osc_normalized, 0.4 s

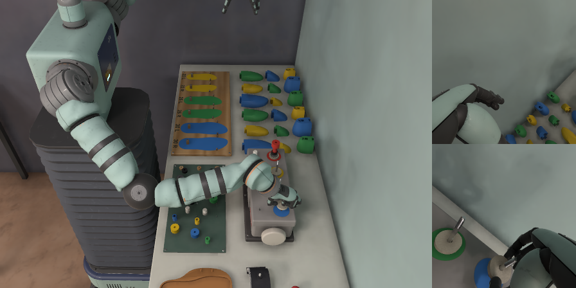R 597 -332 976, 0 10 -100, 100 -9 0, 17, tips 15 18 91, 14 58 91, 5 37 55. L 471 143 1347, 0 0 -100, -100 0 0, 81, tips 13 10 103, 18 -89 104, 3 -90 105. Base. Camera 411 -997 1873, -1 72 -70, 100 1 0

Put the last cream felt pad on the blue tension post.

[0.003, -0.003, -0.109, 0.000, 0.000, 0.000, 0.66, 0.000, 0.000, 0.000, 0.000, 0.000, 0.000, 0.000, 0.000, 0.000, 0.000, 0.000, 0.000, 0.000, 0.000, 0.000, -1.00, 0.000, 0.000, 0.000, 0.000, 0.000, 0.000, 0.000, 0.000, 0.000, 0.000, 0.000, 0.000]
